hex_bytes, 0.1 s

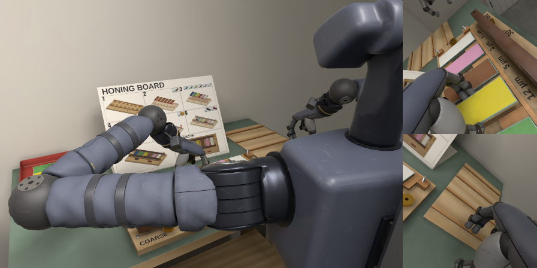R 336 417 873, 0 100 0, -50 0 87, 50, tips 14 14 124, 23 79 125, 6 79 125, -10 40 66, -21 39 60. L -24 461 711, 0 100 0, -87 0 -50, 45, tips 15 -17 124, 24 -76 125, 6 -77 125, -10 -43 56, -22 -42 51. Base. Camera 496, 0 41 91, 100 -1 0

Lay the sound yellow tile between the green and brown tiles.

8008008008008008007AB80080080080080080080080080080080080080080080080180481F800800800B07800800800800800800800800800800800800800800800800800800
